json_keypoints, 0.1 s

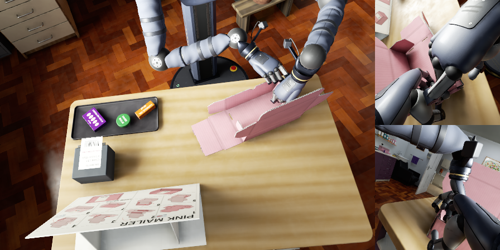R 489 134 56, 40 39 -83, 83 23 51, 31, tips 16 16 107, 16 82 105, 6 43 74, -10 40 66, -21 39 60. L 550 136 33, -7 36 -93, -18 91 37, 12, tips 15 -27 107, 18 -64 103, 6 -44 66, -10 -41 58, -22 -41 53. Camera 1003 -280 943, -45 4 -89, 28 95 -10
{"right": {"points": [440.9, 86.8, 154.7, 468.1, 128.2, 42.5, 510.6, 139.9, 68.8], "thumb": [15.9, 16.4, 106.9], "index": [16.4, 81.9, 105.4], "middle": [6.0, 43.5, 74.4], "ring": [-10.0, 40.2, 65.8], "little": [-21.4, 39.1, 59.5]}, "left": {"points": [558.2, 92.8, 144.4, 547.5, 150.8, 38.6, 553.1, 121.8, 27.0], "thumb": [15.4, -27.4, 106.9], "index": [18.4, -64.4, 103.3], "middle": [6.3, -43.8, 65.5], "ring": [-9.7, -41.3, 58.3], "little": [-21.6, -41.0, 53.1]}}

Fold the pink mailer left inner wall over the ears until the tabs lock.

{"right": {"points": [448.8, 87.6, 134.8, 477.2, 127.7, 23.8, 508.0, 136.2, 40.7], "thumb": [15.8, 16.2, 106.8], "index": [15.4, 70.3, 111.4], "middle": [6.1, 43.5, 74.0], "ring": [-9.9, 40.1, 65.4], "little": [-21.1, 39.4, 58.9]}, "left": {"points": [560.2, 94.3, 139.5, 549.6, 147.6, 32.1, 553.1, 129.4, 24.6], "thumb": [18.6, -42.5, 100.0], "index": [20.4, -51.5, 99.3], "middle": [6.3, -43.9, 64.0], "ring": [-9.7, -41.6, 57.2], "little": [-21.5, -41.6, 51.8]}}
